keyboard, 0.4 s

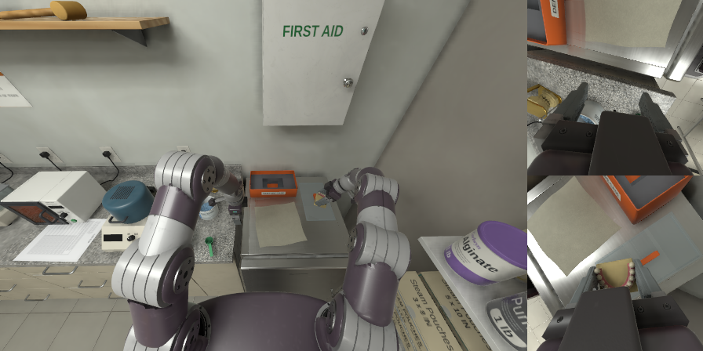R 286 709 563, -46 87 20, 39 -1 92, 65. L -112 667 455, -1 98 20, 3 20 -98, 94. Base. Camera 843, 0 70 72, 100 0 0

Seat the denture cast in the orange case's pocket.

R> x10 L> s1 B 54 -7 0.1
